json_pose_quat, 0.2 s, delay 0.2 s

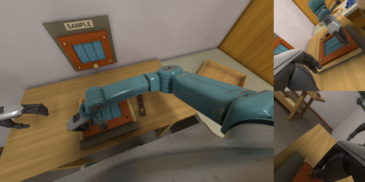R 309 169 922, 0 7 -100, -1 100 7, 0, tips 14 42 124, 17 52 126, 6 43 67. L 392 339 989, 5 -14 -99, -35 92 -14, 66, tips 15 -6 125, 21 -87 125, 4 -87 125. Base. Camera 118 -24 1403, 54 -19 -82, -33 -94 0
{"right": {"position": [0.309, 0.169, 0.922], "rotation": [0.002, -0.004, 0.999, 0.035], "gripper": 0.000, "thumb": [0.014, 0.042, 0.124], "index": [0.017, 0.052, 0.126], "middle": [0.006, 0.043, 0.067]}, "left": {"position": [0.392, 0.339, 0.989], "rotation": [0.012, -0.181, 0.981, -0.071], "gripper": 0.066, "thumb": [0.015, -0.006, 0.125], "index": [0.021, -0.087, 0.125], "middle": [0.004, -0.087, 0.125]}, "base": [0.000, 0.000, 0.000]}

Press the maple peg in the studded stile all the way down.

{"right": {"position": [0.311, 0.166, 0.903], "rotation": [0.001, -0.003, 1.000, 0.029], "thumb": [0.016, 0.050, 0.122], "index": [0.018, 0.043, 0.122], "middle": [0.006, 0.044, 0.065]}, "left": {"position": [0.393, 0.339, 0.988], "gripper": 0.065, "thumb": [0.015, -0.007, 0.125], "index": [0.021, -0.088, 0.125], "middle": [0.003, -0.087, 0.126]}}
